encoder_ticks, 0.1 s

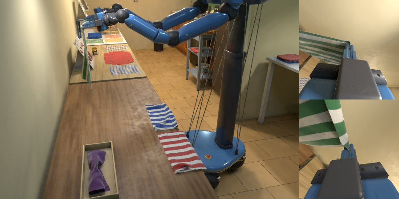R joints -6 62 60 -7 -49 -84, 918 -155 1328, 96 0 -27, 27 0 96, 5. L joints -1 62 60 24 -49 68, 912 138 1329, 92 -32 -23, 22 -9 97, 2. Torso joints 720. Base. Camera 846 1639 1540, -18 -89 -42, -98 20 -2
1984,2758,2733,1965,1494,1097,5,2041,2752,2730,2324,1495,2826,2,720,0,0,2048

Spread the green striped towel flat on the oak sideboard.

1984,2758,2734,1965,1494,1098,0,2041,2752,2731,2324,1496,2827,0,720,0,0,2048
